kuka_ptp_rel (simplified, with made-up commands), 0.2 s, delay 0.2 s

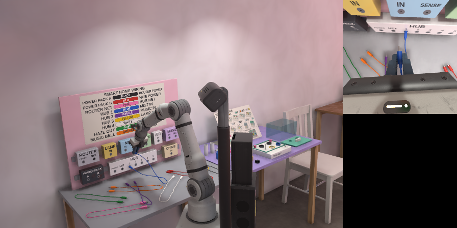R joints 36 15 105 4 31 -8, 543 -339 965, 42 -26 -87, -52 -85 0, 11. Torso joints 361. Base. Camera -231 1455 1691, 27 -93 -25, -96 -26 -6

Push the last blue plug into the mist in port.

PTP_REL {A1 0.04, A2 2.82, A3 -3.88, A4 -0.22, A5 1.29, A6 0.67}
GRIP(0.0)
